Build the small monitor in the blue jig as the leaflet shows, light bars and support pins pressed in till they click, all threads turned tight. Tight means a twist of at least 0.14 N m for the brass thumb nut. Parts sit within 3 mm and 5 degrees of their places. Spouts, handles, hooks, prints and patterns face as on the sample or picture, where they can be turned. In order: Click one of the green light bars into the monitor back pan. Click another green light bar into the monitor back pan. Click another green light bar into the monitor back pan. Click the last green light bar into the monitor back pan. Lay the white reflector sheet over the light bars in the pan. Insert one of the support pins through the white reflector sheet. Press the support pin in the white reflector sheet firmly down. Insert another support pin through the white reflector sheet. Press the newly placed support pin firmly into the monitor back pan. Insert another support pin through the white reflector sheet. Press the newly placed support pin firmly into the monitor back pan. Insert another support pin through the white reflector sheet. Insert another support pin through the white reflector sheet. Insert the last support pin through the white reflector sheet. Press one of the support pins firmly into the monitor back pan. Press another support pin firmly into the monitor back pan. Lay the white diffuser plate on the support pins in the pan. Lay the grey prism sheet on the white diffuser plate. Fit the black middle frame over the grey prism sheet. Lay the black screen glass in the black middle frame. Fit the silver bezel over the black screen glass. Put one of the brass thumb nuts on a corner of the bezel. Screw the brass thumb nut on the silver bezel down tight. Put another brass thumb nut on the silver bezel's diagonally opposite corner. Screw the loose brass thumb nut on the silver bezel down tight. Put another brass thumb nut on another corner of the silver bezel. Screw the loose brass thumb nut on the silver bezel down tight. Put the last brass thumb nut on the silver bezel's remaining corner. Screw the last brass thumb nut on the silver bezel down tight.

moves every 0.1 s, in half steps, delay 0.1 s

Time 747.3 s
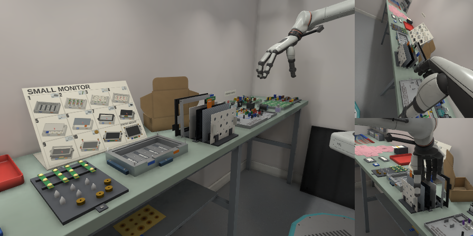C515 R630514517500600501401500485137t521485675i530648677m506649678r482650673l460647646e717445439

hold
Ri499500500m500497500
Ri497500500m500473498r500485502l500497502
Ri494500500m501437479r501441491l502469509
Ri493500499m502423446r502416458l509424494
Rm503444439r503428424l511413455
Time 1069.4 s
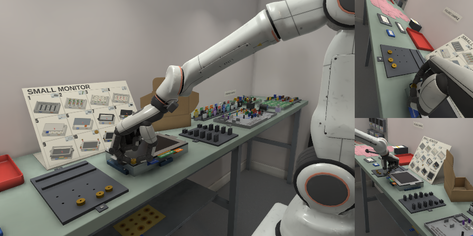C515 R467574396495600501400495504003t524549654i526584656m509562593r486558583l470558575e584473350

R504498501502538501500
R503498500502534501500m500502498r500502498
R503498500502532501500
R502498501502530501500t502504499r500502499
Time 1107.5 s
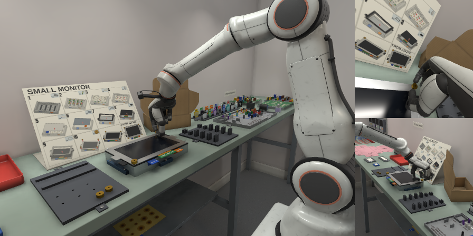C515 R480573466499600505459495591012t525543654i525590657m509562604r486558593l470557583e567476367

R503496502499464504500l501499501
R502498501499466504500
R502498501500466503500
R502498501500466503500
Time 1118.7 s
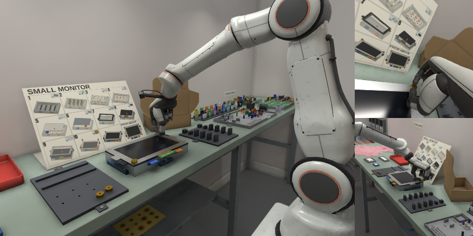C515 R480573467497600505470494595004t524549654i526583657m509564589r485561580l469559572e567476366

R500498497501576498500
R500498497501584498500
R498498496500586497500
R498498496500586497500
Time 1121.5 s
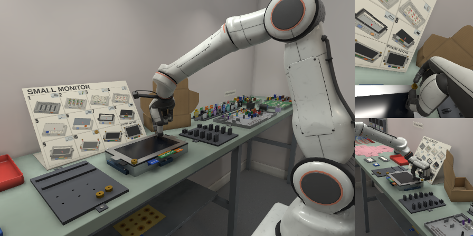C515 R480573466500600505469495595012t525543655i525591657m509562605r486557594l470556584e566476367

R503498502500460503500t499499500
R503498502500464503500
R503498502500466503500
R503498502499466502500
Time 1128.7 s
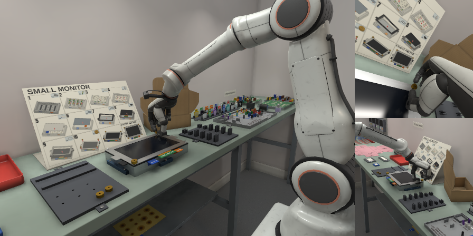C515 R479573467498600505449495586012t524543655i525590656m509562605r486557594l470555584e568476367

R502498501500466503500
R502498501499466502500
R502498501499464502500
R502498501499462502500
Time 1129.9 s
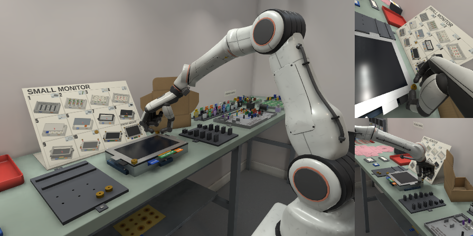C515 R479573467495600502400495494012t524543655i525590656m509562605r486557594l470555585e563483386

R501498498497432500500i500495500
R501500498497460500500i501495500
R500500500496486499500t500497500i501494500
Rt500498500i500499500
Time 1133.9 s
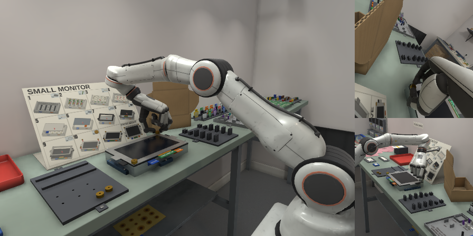C515 R480573466505600502599494509004t524549654i525584657m509564589r486561580l469559572e526510394

R504500498500460500500t500497500i500502500
R504498498500446500500t500495500i500503500
R501496498500438500500i499505499m500498507r500497504l501498505
R503496500502432501500t500498501i499503500m500497510r500495506l500498504
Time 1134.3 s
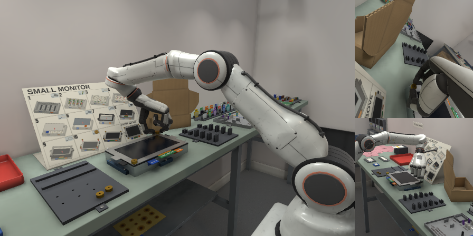C515 R480573466506600502594494532009t524545654i525587657m509564589r486561580l469559572e530502389

R503496500500426503500m500498512r500499507l501497508
R503496500500422503500m499500509r500499504l500499505
R503498500502418501500m499501506r500500503l501500505
R504498498502412501500r500500503l501500502
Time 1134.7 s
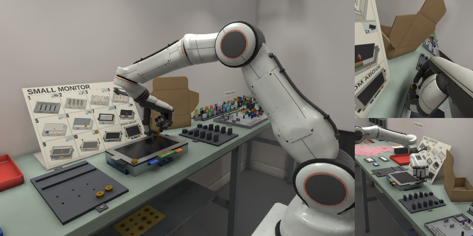C515 R480573466504600504569494572011t524543655i525590657m509561600r486558586l469556579e543488378

R504498498500412503500m500500502r500500503l501500502
R504498501500414503500t500499500r500500503l500500502
R503498500502422504500r500500503l500500502
R504498498502432504500r500500503l500499502
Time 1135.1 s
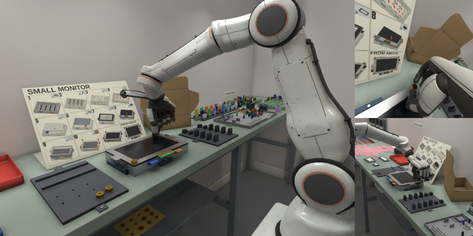C515 R480573467502600505511495599011t524544655i525590657m509561605r486558590l470556582e559478369

R503498500500438503500l501499501
R503496502500448503500
R503496502500456503500r500500501
R503498502500460503500
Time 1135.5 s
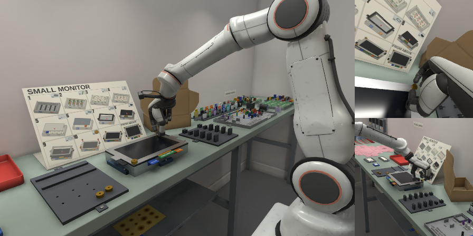C515 R479573467499600505462495592012t525543654i525590657m509561605r486557593l470556584e567476367

R503498502500464503500
R503498502500466503500
R502498501499466502500
R502498501499466502500
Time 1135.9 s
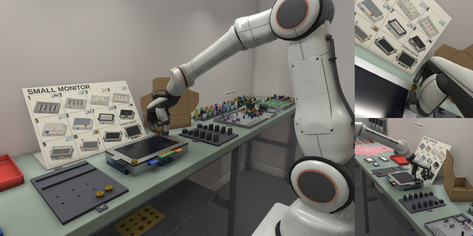C515 R480573467498600505436494577012t525543654i525590657m509561605r486557594l470556584e569476368

R502498501499464502500
R502498501500460503500
R500498500500454503500
R500496500499448502500
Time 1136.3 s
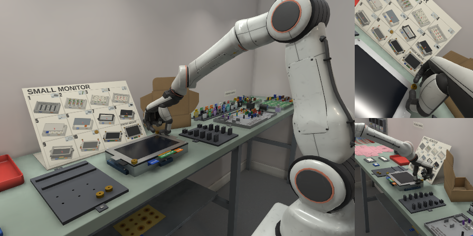C515 R479573467496600504416495554012t525543654i525590657m509561605r486557594l470556584e569477372

R500498503499442502500
R500498503499434502500
R500498500497426500500
R500498500497420500500i500499499
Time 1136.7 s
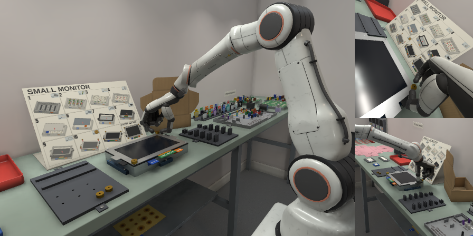C515 R479573467495600503401495513012t524543654i525590657m509561605r486557594l470556584e565480381

R500500500497422500500t500505500i501494499
R500500500497430500500
R501500498496450499500
R501498498496478499500t500498500i500495500
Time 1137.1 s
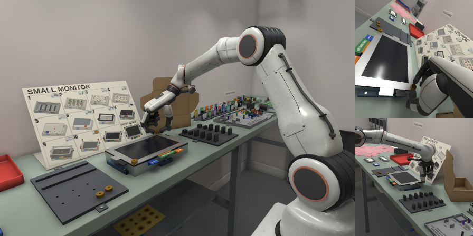C515 R479573467495600500410496457007t525546655i525586656m509561605r486557594l470556584e558490397

Rt500498500i500499500
Rt500501499i500497499m500501498r500500498l500500499
R501500498t500505498i501496497m500500495r500500496l501500496
R501500498500518500500i501495497r500500496
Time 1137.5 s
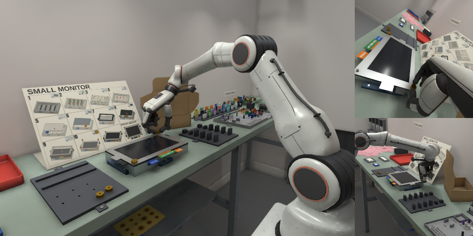C515 R479573467495600498414495449007t525545654i525585657m509561605r486557594l470556584e556493400

R503498500500544500500t500506498i501494498m500500495r500500496l501501496
R504496498502564501500m500500496r500500496l501501496
R504498498502576501500m500500496r500500496
R504498498502580501500m500500496r500501496l500501497
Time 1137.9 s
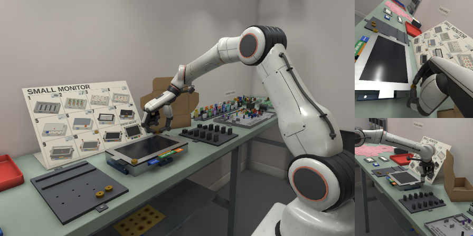C515 R479574467495600499403495476004t523548654i526583656m509562598r486557588l470556579e560487393

R504498498502576501500t502505498m500500496r499501496l500501497
R504498498504570501500m500500496r499501496l500501497
R504498498504560501500m500500496r499501496l500501497
R504498495504550501500
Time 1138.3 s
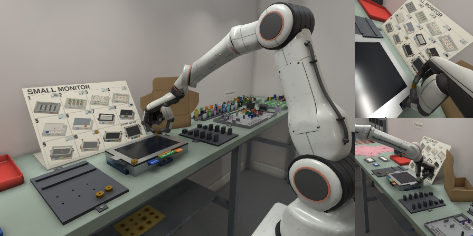C515 R479573467495600501405495532003t524548654i526583656m509562593r486558583l470558575e567479378

R502498497503544500500t502505499i501495498m500502498r500502498l500501498
R502498497503542500500
R502498497503538500500
R502498497501534498500m500501499r499502499
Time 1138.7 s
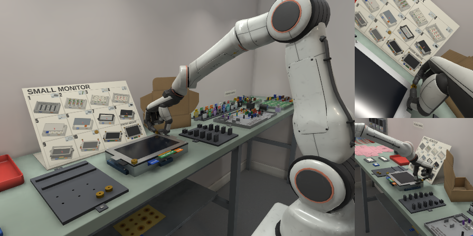C515 R479573467495600503422494563004t524548654i526583656m509563590r486559580l469559573e569476370

R502500497501534498500
R502500497503534500500
R502498497501536498500
R502500497501538498500
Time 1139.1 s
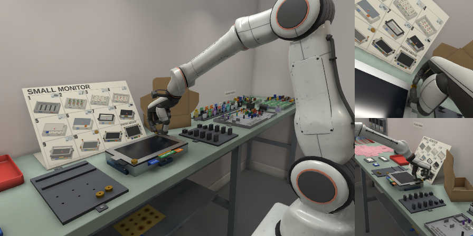C515 R480573467496600504441494581004t524548654i526583656m509564589r485561580l469559572e569475367

R501500496502540497500
R501500496502548497500
R502500497501560498500
R502498497501566498500
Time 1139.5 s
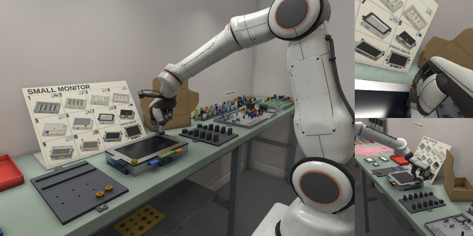C515 R480573467498600505470494595004t524549654i526583656m509564589r485561580l469559572e566476367

R501500496501576498500
R501500496501584498500
R500500497501586496500
R500500497501586496500
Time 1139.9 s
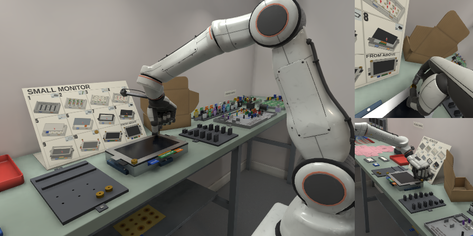C515 R480573467499600506526495596004t525549654i526583656m509564589r485561580l469559572e556480371

R498500496500584497500
R498500496498580499500
R500500497497576498500
R500500497497570498500
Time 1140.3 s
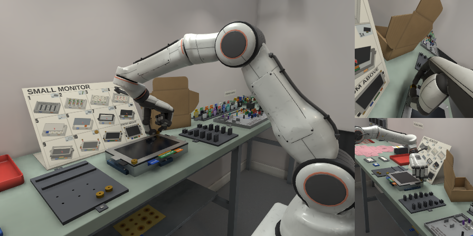C515 R480573466503600505578495563004t525549654i526583656m509564589r485561580l469559572e539491381

R500502497498564499500
R500502497498556499500t501503499i500496499
R500502497498546499500t500501500i500499500
R500502497498526499500t500499500i500501500
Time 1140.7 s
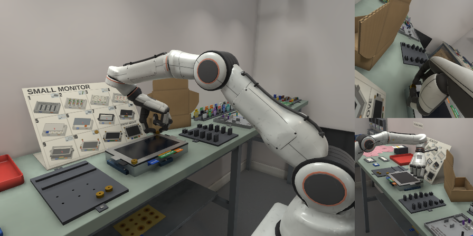C515 R480573466505600502598495519004t525549654i526583657m509564589r485561580l469559572e528506391

R501502498498494499500t500498500i500502500
R504502498498466499500t500497500i500502499
R504498498499450502500t500497500i500502500
R503498500499442502500t500495500i500505500m500499505r500499502l500499502
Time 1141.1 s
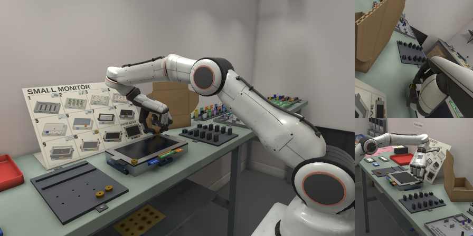C515 R480573466506600502598494519007t525547654i526585657m509564589r485561580l469559572e527506391

R501496498502434501500t500496500i499504500m500499508r500499505l501497508
R503496500502426501500t500498500m500499508r501495507l500499506
R503496500502422501500m500500509r500498509l501499503
R503496500502418501500m500499508r500500505l501498504
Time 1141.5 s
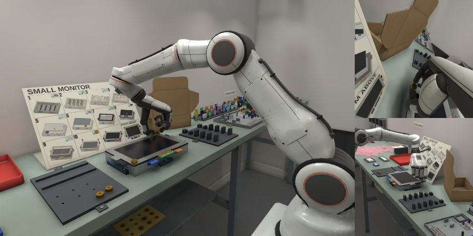C515 R480573466505600503577494563013t525543654i525590656m509563596r486559585l469557578e538492381

R503496500500414503500m500498506r500501505l501498504
R503496500500414503500t500500501m500500503r500500503l501499505
R503496500500414503500m500500502
R503496500502420504500r500499502
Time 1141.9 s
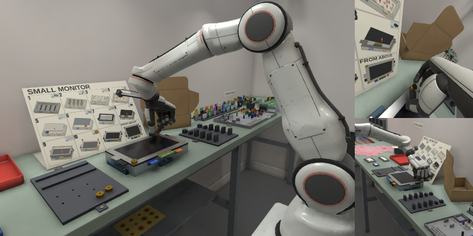C515 R480573467502600505524495597012t525543654i525590657m509561604r486558592l470555582e555480372

R504498501502430504500l500500501
R506498499500436503500
R504496501500444503500t499500500
R503496502500452503500
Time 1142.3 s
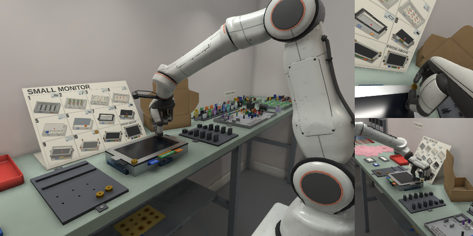C515 R480573466500600505470495595012t525543655i525590657m509561605r486557594l470555584e566476367

R503498502500458503500
R503498502500464503500
R502496501500466503500
R502498501500466503500
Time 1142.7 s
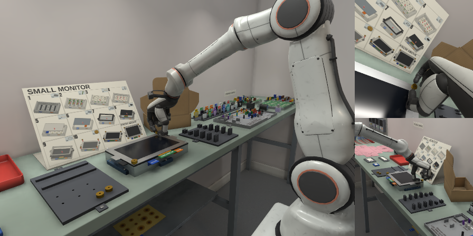C515 R480573467498600505443495582011t524543655i525590657m509561605r486557594l469555584e569476367

R502498501499466502500
R502498501499464502500
R502498501499460502500
R502496501499456502500
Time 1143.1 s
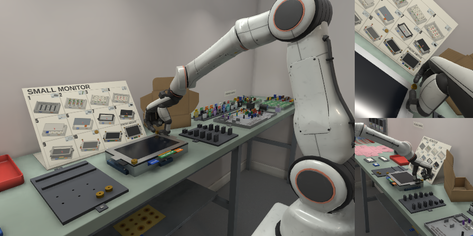C515 R480573467497600504422495562011t524543655i525590657m509561605r486557594l469555584e569476370

R500496503500452503500
R499498502500446503500
R500498500499438502500
R500498500497428500500
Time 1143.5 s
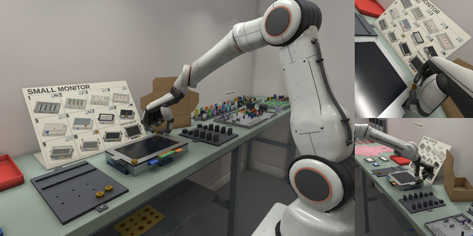C515 R479573467495600504405495530012t524543655i525590657m509561605r486557594l469555584e567478377

R500498500497418500500
R500500500497418500500t500505500i500495500
R502500501497426500500
R500498500496444499500i501495500
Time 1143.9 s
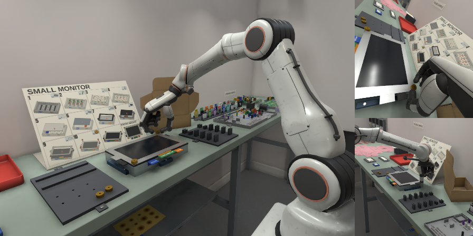C515 R479573467495600501404495473010t524544655i525590657m509561605r486557594l470555584e561487392

R500498500496474499500t500498500i500495500
Ri501495500
Rt500499499i500499499
Rt501503499i501498498m500500499r500501498l501500499
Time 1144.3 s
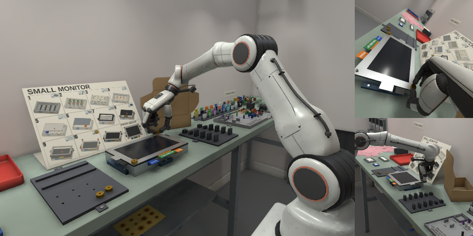C515 R479573467495600498414495449007t524545655i525584657m509561605r486557594l470555584e556493400

R503500500500512500500t501505498i501496497m500499495r500500496l501501496
R504498498500538500500t501506498i501495497r500500496
R504496498500562500500i501494498m500500495r500500496l501501496
R504496498502578501500m500500495r500500496l501501496
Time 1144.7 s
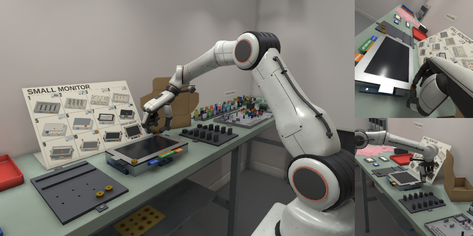C515 R479574467495600498408495461004t524547654i526584656m509561601r486557590l470556581e558490397

R504498498502586501500t501505499r500500496
R505498496504578501500m500500496r500501496l500501497
R504498498504570501500m500500496r500501496l500501497
R504498498504560501500m500500496r500501496l500501497
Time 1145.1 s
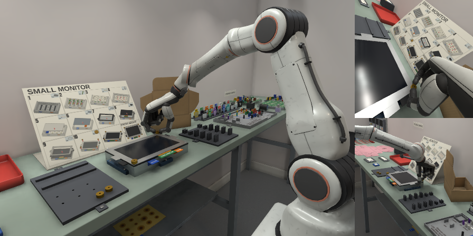C515 R479573467495600500402495519003t524548654i526582656m509561596r486557586l470557577e566480381

R505498496503552500500m500501496r499501496l500501497
R504498495503546500500
R502498497503540500500m500502498r499502498l500501498
R502500497503536500500
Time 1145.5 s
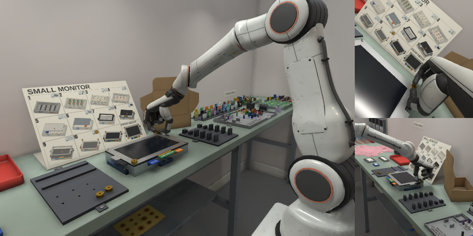C515 R480573467495600503418495557003t524548654i526583656m509562591r486558581l469559573e569476371

R502500497503536500500m500502498r500502499
R502498497503534500500
R502498497501534498500
R502500497501536498500
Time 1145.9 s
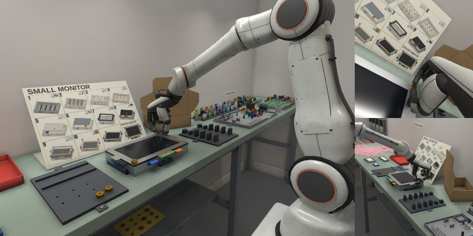C515 R480573467496600504436494577004t524548654i526583656m509564589r486560580l469559572e569475368

R502500497501538498500
R502500497501542498500
R502500497501546498500
R502500497501552498500
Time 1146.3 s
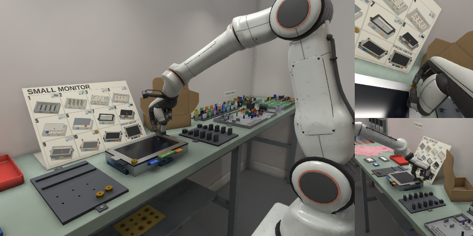C515 R480573467497600505461494592004t524549654i526583656m509564589r486560580l469559572e568476366

R502500497501556498500
R501498498501540498500
hold
R501500498501502498500
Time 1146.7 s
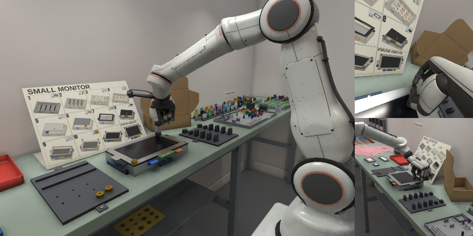C515 R480573467499600506495494600004t524548654i526583656m509564589r486560580l469559572e562477368

hold
hold
R502500497
R502500497500504500500t503511495i501488494m500499503r500500501l501499502
R502500497500524500500t505520490i504479488r500500502
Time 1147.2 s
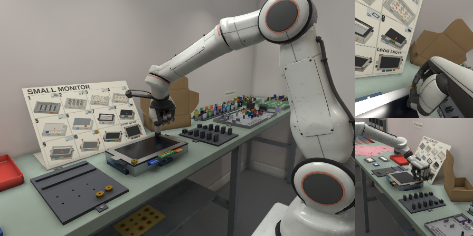C515 R480573467499600506496494600004t524549654i526583656m509564589r486560580l469559572e562477368

R502502497500546500500t505526486i505474483m500499502r500500501
R502500497500564500500m500500499r499501499l500501499
R501500496498576499500t504527486i506473483
R500500497498582499500m500501498
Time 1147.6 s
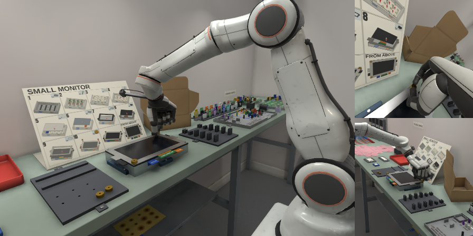C515 R480573466500600506526494596003t525549654i526583656m509563591r486560581l469559574e555480371

R500500497500582497500i505472483r500501499
R500502497500580497500
R500502497500580500500
R500502497500572500500
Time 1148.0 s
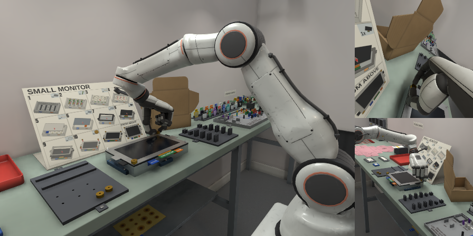C515 R480573466504600505577494564003t525550654i526583657m509564589r486561580l469559573e539491381

R500502497498566499500
R500502497497560500500
R501502496499548502500
R501502496499534502500t503516493i503484491
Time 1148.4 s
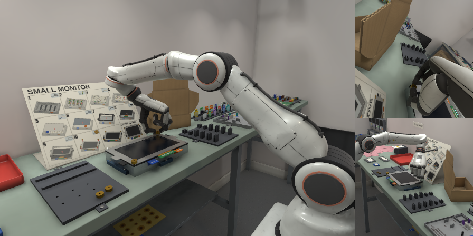C515 R480573466505600502598494519003t524549654i526583657m509564589r486561580l469559573e528506391

Rt501502499i500498499
Rt501499500i500501500
R501502496500502500500t501498500i499502500
Rt500498500i499502500
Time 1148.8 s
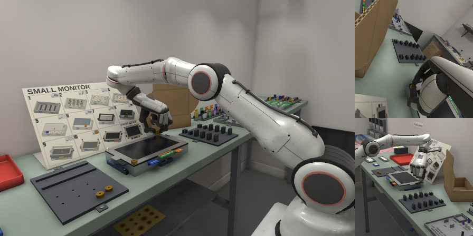C515 R480573466505600501600495504004t524549654i526584657m509564589r486561580l469559573e525512395

Rt500497500i499502500
R501500498t500494500i499506499m500499505r500499502l500499502
Rt500496500m500498510r500497508l501497507
Rm500497511r500498506l501498505
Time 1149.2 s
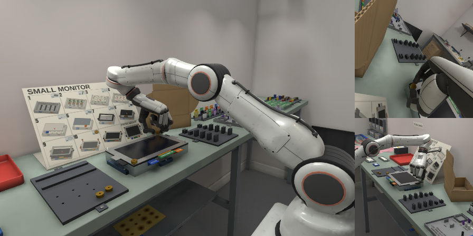C515 R480573465505600501600495504010t524545654i525588657m509564590r486561580l469559573e525512395

Ri500500499m500499510r500496506l501498508
R503498500500492500500i500499500r500497505l501499506
R503496500500476500500r500498505
R504496498500460500500m500500502
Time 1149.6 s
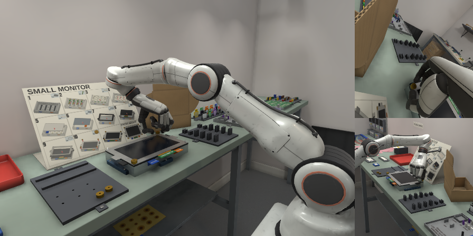C515 R480573465505600501600495506013t524543654i525591656m509561603r486556589l469556582e525511394

R506496499500446500500i500499500r500501502
R503496500502438501500r500501502l500500501
R501496498502436501500t501505500i501495500
R503496500502434501500
